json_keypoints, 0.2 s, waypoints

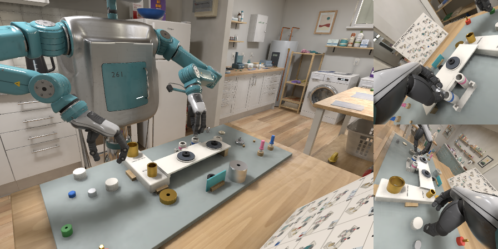R 410 -234 122, 2 2 -100, 71 70 2, 48, tips 15 15 125, 24 78 126, 6 78 126. L 429 108 113, 3 -1 -100, -94 34 -4, 10, tips 15 -33 124, 24 -57 126, 7 -59 126. Base. Camera 898 -439 436, -63 67 -39, 71 70 5
{"right": {"points": [407.7, -235.4, 241.9, 385.3, -257.6, 121.2, 433.9, -209.5, 122.7], "thumb": [14.6, 15.0, 124.7], "index": [23.9, 78.5, 125.7], "middle": [6.3, 78.3, 125.9]}, "left": {"points": [425.0, 109.7, 233.3, 414.9, 113.3, 112.8, 443.1, 103.0, 113.9], "thumb": [14.9, -33.1, 124.3], "index": [24.3, -57.5, 125.9], "middle": [6.7, -58.9, 125.6]}, "base": [0.0, 0.0, 0.000]}

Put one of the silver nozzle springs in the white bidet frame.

{"right": {"points": [407.6, -235.4, 241.9, 385.1, -257.6, 121.1, 433.9, -209.4, 122.6], "thumb": [14.7, 15.0, 124.7], "index": [23.9, 78.5, 125.6], "middle": [6.3, 78.4, 125.8]}, "left": {"points": [425.2, 110.1, 232.2, 419.7, 111.8, 111.9, 438.5, 105.0, 112.6], "thumb": [15.7, -40.7, 122.3], "index": [23.3, -53.7, 124.6], "middle": [6.5, -56.1, 124.3]}, "base": [0.0, 0.1, 0.000]}
